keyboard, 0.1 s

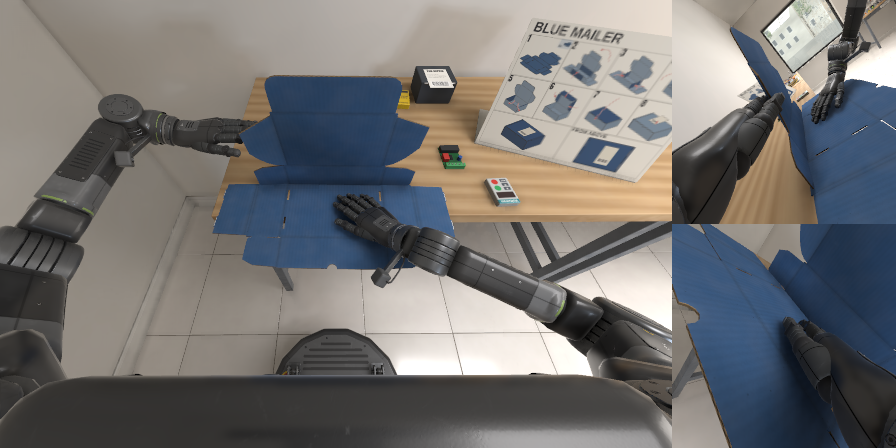R 62 540 303, -19 95 25, -59 -32 74, 31, tips 56 104 74, 27 145 95, 4 155 100, -18 145 97, -40 123 83. L -223 404 421, 55 83 1, -83 55 0, 30, tips 55 -104 74, 27 -145 95, 4 -154 101, -17 -145 98, -39 -121 88. Base. Head 0 55. Camera 1355, 0 85 53, 100 0 0

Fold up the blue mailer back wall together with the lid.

R> x15 middle 1 -1 1 little 0 0 1 L> a1 f4 s17 e1 j1
